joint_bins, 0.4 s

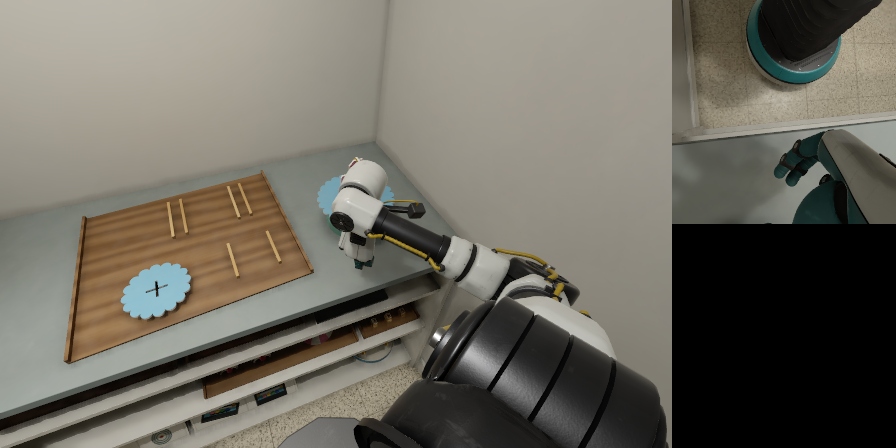R joints -3 53 116 49 -102 -94, 347 -477 99, 27 -61 -74, -30 68 -67, 43, tips 15 17 124, 24 76 126, 6 76 125, -10 41 66, -21 39 59. Torso joints 433. Base. Head -45 45. Camera 49 -64 678, 50 -50 -71, -71 -71 0

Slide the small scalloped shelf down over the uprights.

128 128 128 128 128 128 115 128 128 128 128 128 128 128 128 128 128 128 128 128 128 128 128 124 143 176 128 128
